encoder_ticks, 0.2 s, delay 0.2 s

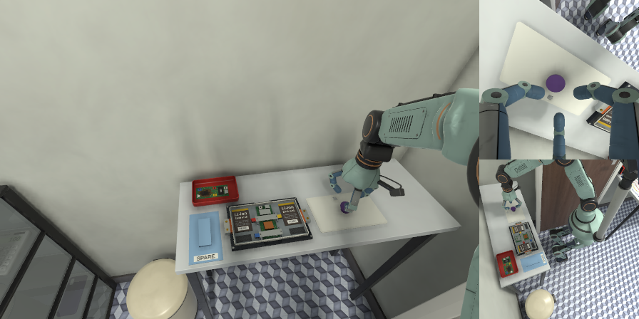R joints 8 20 94 2 55 -113, 490 -70 859, -1 1 -100, -24 97 1, 48, tips 0 -32 133, 28 16 133, -27 16 132. Torso joints 134. Base. Camera 69 216 1390, 73 6 -68, 8 -100 0
2142,2275,3114,2074,2676,761,48,0,-32,133,28,16,133,-27,16,132,134,0,0,2048

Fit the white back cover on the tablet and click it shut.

2155,2279,3107,2077,2679,741,48,0,-32,133,27,16,133,-27,16,132,134,0,0,2048
